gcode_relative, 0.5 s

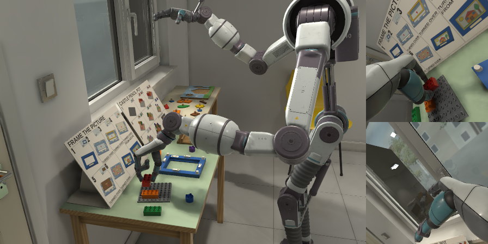R 823 -78 1347, 7 98 -21, 98 -3 19, 119, tips 21 -14 152, 30 130 154, 6 130 155. L 538 634 803, -12 32 -94, -91 -42 -3, 14, tips 22 -34 153, 23 -80 155, 9 -56 79. Camera -133 1556 1510, 44 -81 -38, -89 -46 -3

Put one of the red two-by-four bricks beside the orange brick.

T1 G91 G1 X-0.1 Y0.0 Z0.0
T2 G91 G1 X0.1 Y0.1 Z-2.0 A0.0 B0.0 C0.0 S0.3
